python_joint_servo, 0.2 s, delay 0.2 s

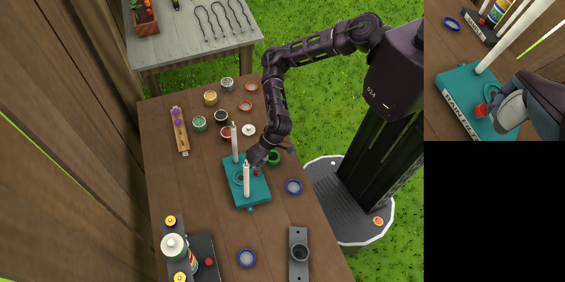R joints 48 41 -80 111 20 -69 70, 471 -88 82, 0 0 -100, 99 12 0, 0, tips 19 38 70, 14 41 105, 5 37 62, -8 34 56, -19 33 50. Torso joints 697. Base. Camera 741 380 1099, -14 -54 -83, -91 40 -10
arm.servo_j([0.841, 0.712, -1.392, 1.930, 0.348, -1.204, 1.227])
arm.gripper.move(0.000)
arm.move_thumb(0.019, 0.038, 0.070)
arm.move_index(0.014, 0.041, 0.105)
arm.move_middle(0.005, 0.037, 0.062)
arm.move_ring(-0.008, 0.034, 0.056)
arm.move_little(-0.019, 0.033, 0.050)
torso.move(0.697)
base.move(0.000, 0.000, 0.000)

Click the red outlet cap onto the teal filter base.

arm.servo_j([0.824, 0.704, -1.396, 1.898, 0.331, -1.174, 1.226])
arm.move_thumb(0.018, 0.037, 0.068)
arm.move_index(0.014, 0.040, 0.105)
